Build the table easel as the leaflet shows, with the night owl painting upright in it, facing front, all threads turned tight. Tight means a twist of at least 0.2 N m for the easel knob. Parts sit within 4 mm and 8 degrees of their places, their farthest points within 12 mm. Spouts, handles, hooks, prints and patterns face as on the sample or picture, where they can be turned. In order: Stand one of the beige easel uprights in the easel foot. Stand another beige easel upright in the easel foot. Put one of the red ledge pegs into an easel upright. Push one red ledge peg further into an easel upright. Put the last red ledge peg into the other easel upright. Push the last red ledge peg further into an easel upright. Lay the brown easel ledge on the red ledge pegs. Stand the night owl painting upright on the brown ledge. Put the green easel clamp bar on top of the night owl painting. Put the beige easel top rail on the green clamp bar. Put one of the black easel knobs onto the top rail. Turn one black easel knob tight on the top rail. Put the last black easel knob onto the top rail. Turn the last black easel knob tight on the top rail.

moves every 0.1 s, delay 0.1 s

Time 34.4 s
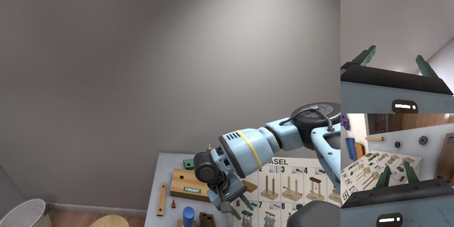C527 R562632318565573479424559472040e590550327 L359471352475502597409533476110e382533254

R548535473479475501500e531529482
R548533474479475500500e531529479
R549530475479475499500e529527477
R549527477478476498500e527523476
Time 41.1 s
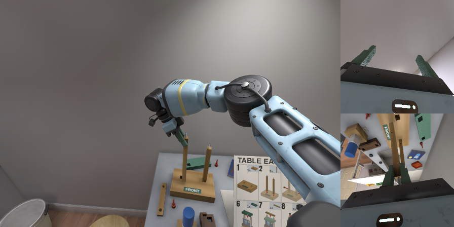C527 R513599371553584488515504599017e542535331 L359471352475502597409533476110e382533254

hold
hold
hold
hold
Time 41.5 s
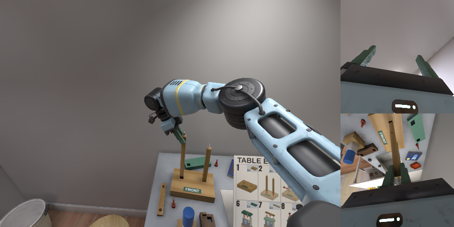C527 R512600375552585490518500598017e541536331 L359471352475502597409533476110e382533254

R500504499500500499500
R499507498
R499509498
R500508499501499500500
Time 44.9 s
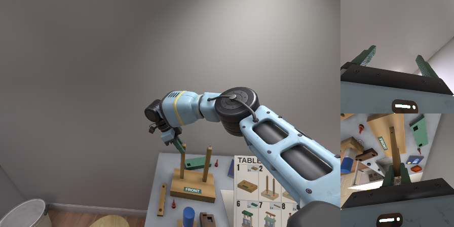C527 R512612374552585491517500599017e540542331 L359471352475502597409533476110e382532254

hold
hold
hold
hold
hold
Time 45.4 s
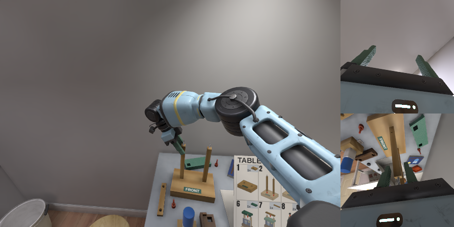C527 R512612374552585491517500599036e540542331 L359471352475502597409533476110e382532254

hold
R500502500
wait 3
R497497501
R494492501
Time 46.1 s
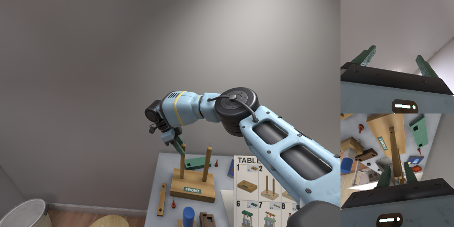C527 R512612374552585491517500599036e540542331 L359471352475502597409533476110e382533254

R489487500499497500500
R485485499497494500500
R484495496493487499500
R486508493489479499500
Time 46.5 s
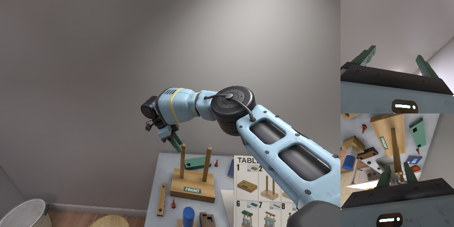C527 R507607374553585492513501599036e536541330 L359471352475502597409533476110e382533254

R489518491486474499500
R491520490485473498500
R492521488484472498500e490509497
R492519488483472498500e492508497
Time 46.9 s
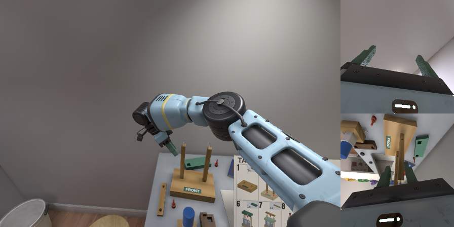C527 R502613371557582495478521595036e531545330 L359471352475502597409533476110e382533254

R493517488483472498500e494507498
R495519487482472498500e495509500
R495515489483473498500e496506499
R495516488482473498504
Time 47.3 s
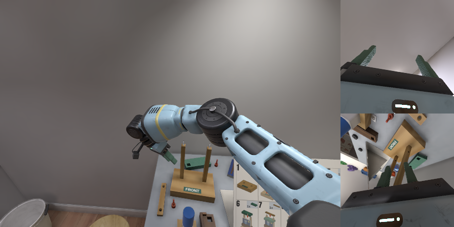C527 R499621365561580499444544570036e528549329 L359471352475502597409533476110e382533254

R496515487482473498500
R497513488482473497500
R498513488481474497500
R498514488481474497500
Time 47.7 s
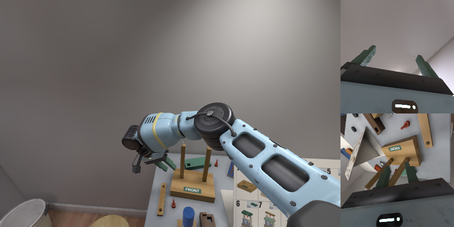C527 R497627360563578503425560529040e527552329 L359471352475502597409533476110e382533254

R498513488481474497500e496504499
R498513488481474497500e496503498
R498512489481474497500
R498512489481474497500
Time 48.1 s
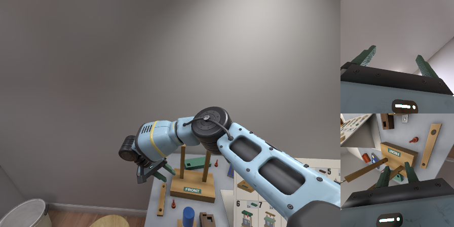C527 R497633355565576506426565481040e525554328 L359471352475502597409533476110e382533254

R499514490481474497500
R499513490481474497500
R499513490480474497500
R499514490480474497500e497505499
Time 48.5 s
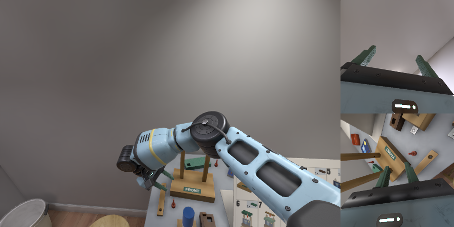C527 R496638351565575510445556437040e525558328 L359471352475502597409533476110e382533254

R499515492481474497500e496505498
R499515492481474496500e497507498
R499516492481474496500e497509498
R499518492481474496500e497509498
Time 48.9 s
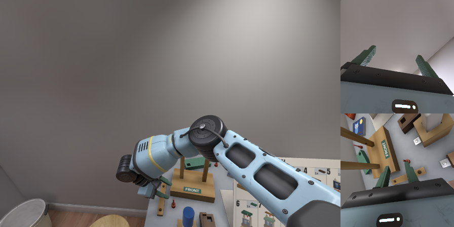C527 R495644347564575514478535409040e524560327 L359471352475502597409533476110e382533254

R499516494482475496500
R499517494483476497500
R499513496486482498500
R499508498491488498500
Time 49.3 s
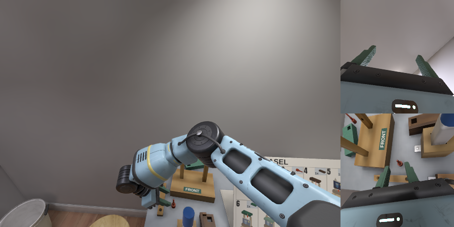C527 R495652344563576517516509402040e523564327 L359471352475502597409533476110e382533254

R499505499496494499500
hold
hold
hold
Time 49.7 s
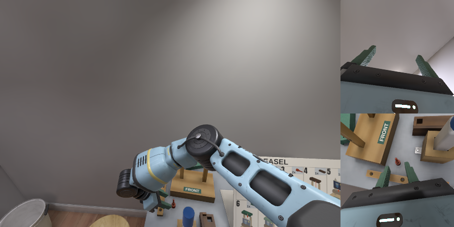C527 R495654343562576518527500404040e523566326 L359471352475502597409533476110e382533254

hold
hold
R500499500
hold
R500499500
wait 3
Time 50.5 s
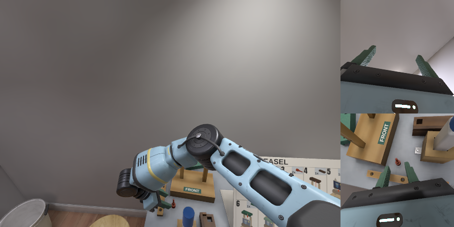C527 R495654343562576518527500404040e523566326 L359471352475502597409533476110e382533254

R502505501
R505510501
R508514501
R510516502500499500500e509514501
R510515503e510515501
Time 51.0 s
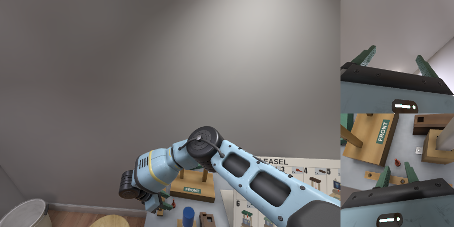C527 R497657343562576518527500404040e524568326 L359471352475502597409533476110e382533254

R509512503
R507509502
R505507501
hold
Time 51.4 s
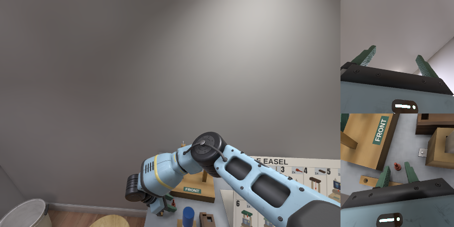C527 R500663345562576518528500404040e527573327 L359471352475502597409533476110e382533254

hold
hold
R500500500500500500460
hold
hold
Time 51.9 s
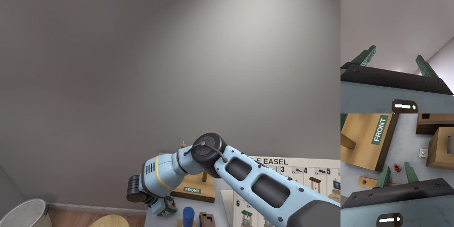C527 R501664345562576518528500404033e527573327 L359471352475502597409533476110e382533254

hold
hold
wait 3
R500496499
R500490500
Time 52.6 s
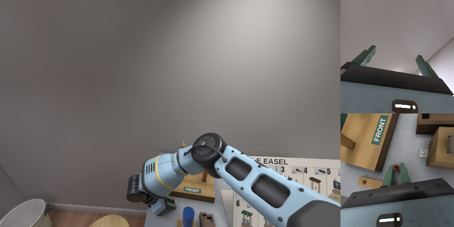C527 R501663345562576518528500404016e527573327 L359471352475502597409533476110e382533254

R500480502
R501471505500498500500
R504466512500492501500
R507467519499485501500e516468509
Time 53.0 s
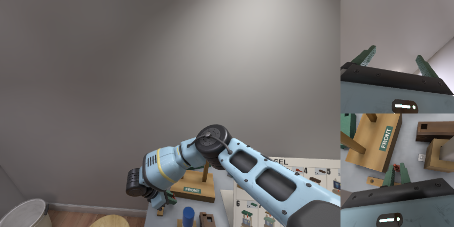C527 R501654346561577520531500405016e530568329 L359471352475502597409533476110e382533254

R509479524499480500500e518476507
R509493525500477499500e521493506
R507503521500480499500e517502504
R503506515500487500500
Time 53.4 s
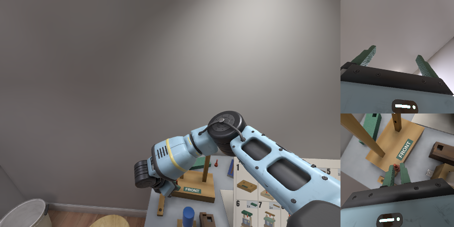C527 R505647356553577536557499418016e538559332 L359471352475502597409533476110e382533254

R500504508501494500500
hold
hold
hold
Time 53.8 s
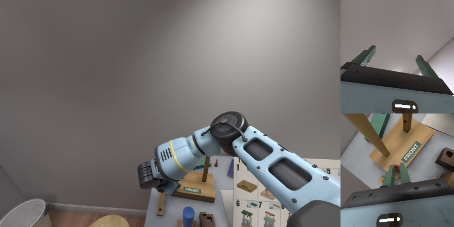C527 R505648359550576541564500423016e540559332 L359471352475502597409533476110e382533255

hold
R500504500500499500500
R500509500e502511500
R500512500e502516499
R500512500e501515499
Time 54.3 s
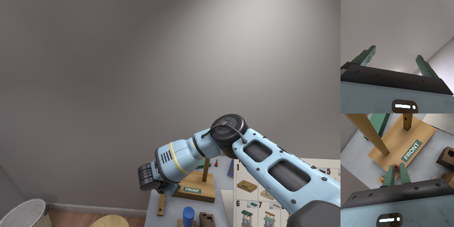C527 R505651359549576541565500424016e540561332 L359471352475502597409533476110e382533254

R499508501e499509499
R500506499500499500500
R500502500
R500502500500500500500
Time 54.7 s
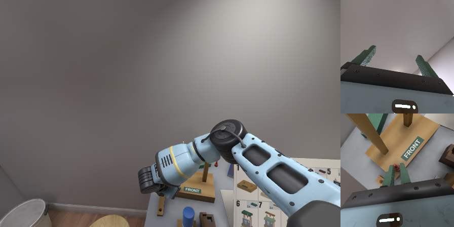C527 R505653359549576542565500424016e540565332 L359471352475502597409533476110e382533254

hold
hold
R500502500500500500518
hold
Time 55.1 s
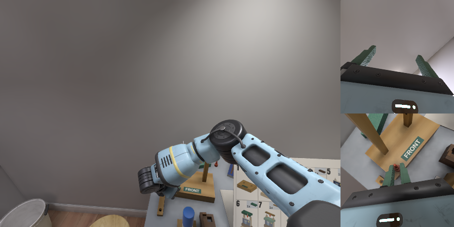C527 R505654359550576542565500424016e540566332 L359471352475502597409533476110e382533255

hold
R500498501
hold
hold
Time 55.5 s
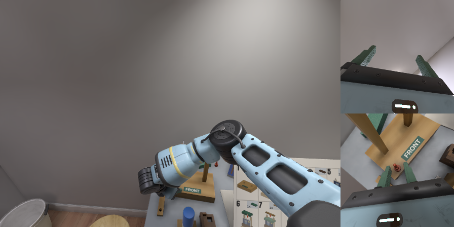C527 R505654359550576542565500424034e540566332 L359471352475502597409533476110e382533254

hold
R500499500504500495500
R501497500510500489500
R500497500515500483500
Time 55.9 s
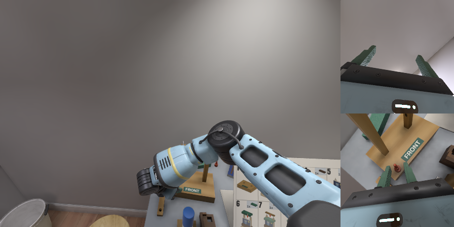C527 R505653359553572545565500424034e538566331 L359471352475502597409533476110e382533254

R500497501518500479500
R500499500516500481500
R500499500512500486500
R501499500507500492500
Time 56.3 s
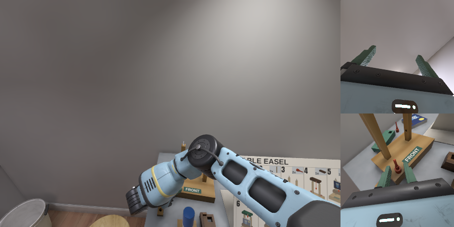C527 R505652359569543559565500424034e525574325 L359471352475502597409533476110e382533254

hold
hold
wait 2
R500501500
R500502500
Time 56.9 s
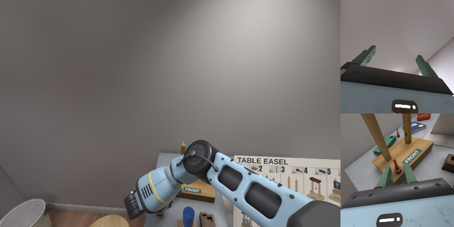C527 R505652359571537560565500424034e521576323 L359471352475502597409533476110e382533254

R500502500
R500502500
hold
hold
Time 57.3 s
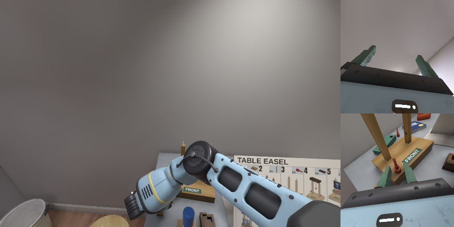C527 R506653359571537560565500424034e521577323 L359471352475502597409533476110e382533254

hold
R500500500500500499466
hold
R500500499500500500500
hold
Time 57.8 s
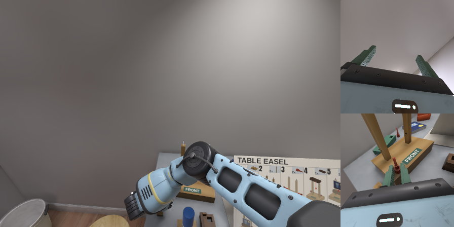C527 R506653359571537560565500424016e521577323 L359471352475502597409533476110e382533254

R500500500
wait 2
R500496500
R499490500500500501500
R497484500502501506500
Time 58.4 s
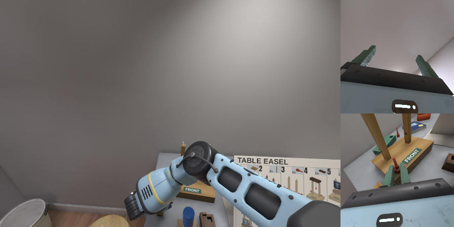C527 R506652359571537560565500424016e521577323 L359471352475502597409533476110e382533254

R496482500505503512500e509479509
R493484501508504519500
R489488501510505525500
R488493501511505529500
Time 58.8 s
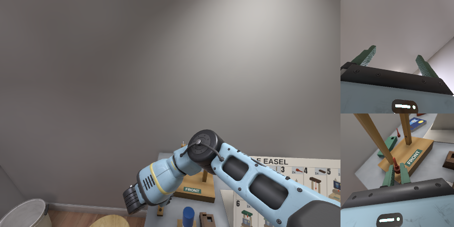C527 R503646359566545561561516422016e525569327 L359471352475502597409533476110e382533254

R489495503512504530500
R490496505512503530500
R491498507511502530500
R492501509509500530500
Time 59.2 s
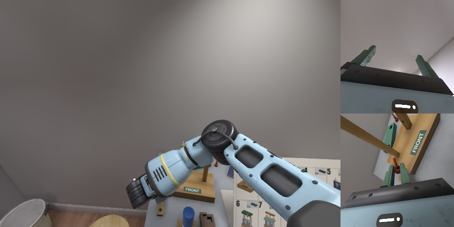C527 R499643360546559567541553425016e535565331 L359471352475502597409533476110e382533254

R494503512508498531500e534497506
R495504516507496531500e538499505
R497506520505494531500e544503502
R499509524502492530500e549506499
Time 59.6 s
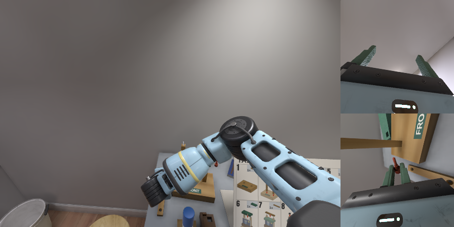C527 R496644366516564575513574434016e550564333 L359471352475502597409533476110e382533254

R501509526500490528500e548507496
R503509521499491521500e538507496
R503506515499493514500e526505496
R501503508
